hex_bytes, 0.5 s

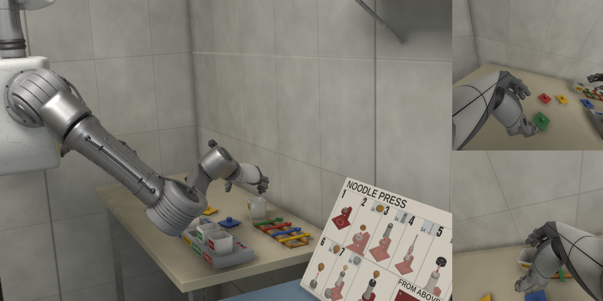R 28 489 1732, -15 67 73, 98 0 20, 85, tips 10 0 134, 25 101 136, 7 102 136, -11 102 132. L -376 452 1943, 53 70 -48, -67 0 -74, 63, tips 12 -11 134, 24 -91 136, 7 -90 135, -11 -91 131. Base. Camera 612, -1 21 98, 100 6 0

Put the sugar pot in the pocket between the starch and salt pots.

773A1095D7987FF87B2DA80080080080080080080080080080080080080080080080080080063C800800800800800800800800800800800800800800800
